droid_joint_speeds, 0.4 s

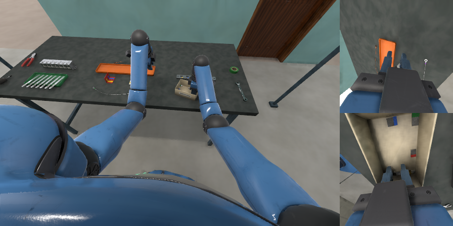R joints -20 50 60 0 -110 -63, 656 -1 18, 1 0 -100, 99 -11 1, 26. L joints 7 45 91 0 -110 -92, 704 292 141, 43 6 -90, -90 -8 -44, 26. Torso joints 523. Camera 98 17 616, 53 13 -84, 24 -97 0

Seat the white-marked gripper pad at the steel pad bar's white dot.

[0.00, 0.01, -0.01, 0.00, 0.00, 0.00, 0.89, 0.00, 0.00, 0.00, 0.00, 0.00, 0.00, 0.72, 0.000]
